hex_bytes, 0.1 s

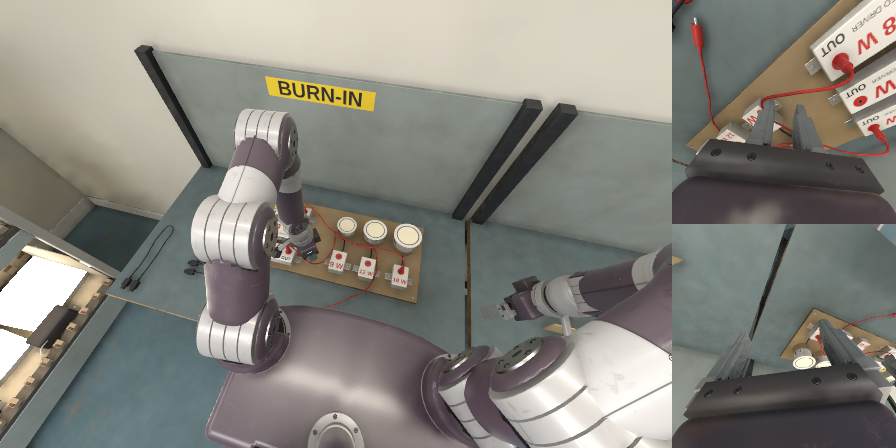R 400 631 178, -8 98 19, -94 0 -35, 94. L -83 781 388, 11 99 6, -41 -1 91, 28. Base. Camera 894, 0 84 54, 100 0 0

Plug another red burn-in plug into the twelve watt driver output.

80080080080080080000080671A80180F8B3824B34800800800
